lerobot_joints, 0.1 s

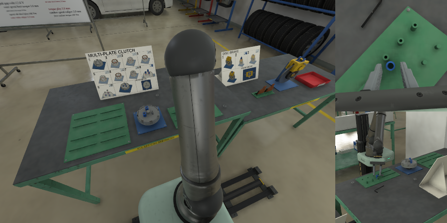R joints -7 24 -36 127 34 8 -13, 473 -236 33, 33 -32 -89, -69 -72 0, 36. Torso joints 469. Base. Camera 6 124 626, 62 -22 -75, -34 -94 0
{"j1.pos": -7.1, "j2.pos": 24.0, "j3.pos": -36.4, "j4.pos": 126.9, "j5.pos": 34.1, "j6.pos": 8.2, "j7.pos": -12.7, "grip.pos": 33, "t1.pos": 469.0, "forward.pos": 0.0, "left.pos": 0.0, "turn_left.pos": 0.0}

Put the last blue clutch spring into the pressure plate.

{"j1.pos": -4.4, "j2.pos": 24.7, "j3.pos": -33.6, "j4.pos": 126.6, "j5.pos": 34.9, "j6.pos": 7.1, "j7.pos": -13.7, "grip.pos": 33, "t1.pos": 469.0, "forward.pos": 0.0, "left.pos": 0.2, "turn_left.pos": 0.0}
